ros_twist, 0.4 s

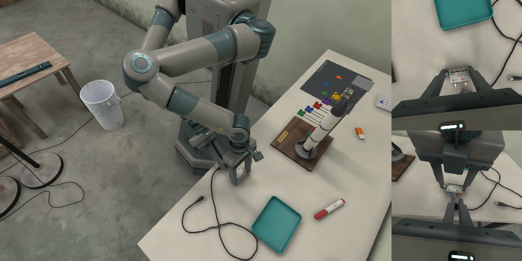R 352 434 823, -6 78 -62, 100 8 0, 12. L 328 505 817, -2 26 -97, 100 9 0, 72. Camera 681 664 1612, -35 -45 -82, -79 61 0

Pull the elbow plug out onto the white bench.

right_twist: {linear: {x: -0.001, y: 0.000, z: -0.002}, angular: {x: 0.00, y: 0.00, z: 0.00}}
right_gripper: {position: 0.000}
left_twist: {linear: {x: 0.000, y: 0.000, z: 0.000}, angular: {x: 0.00, y: 0.00, z: 0.00}}
left_gripper: {position: 0.061}
